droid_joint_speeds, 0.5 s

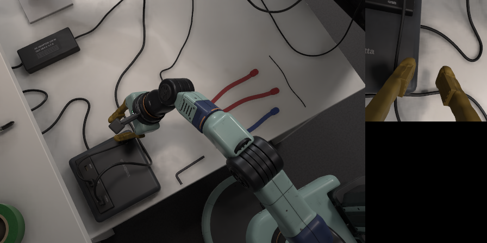R joints 77 54 61 43 52 -93, 278 -422 76, 59 -19 -78, -17 -98 11, 29. Torso joints 577. Camera 252 -177 895, -13 -22 -97, -88 48 1

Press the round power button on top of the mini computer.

[-0.02, -0.12, 0.30, 0.10, -0.13, -0.15, 0.71, 0.000]
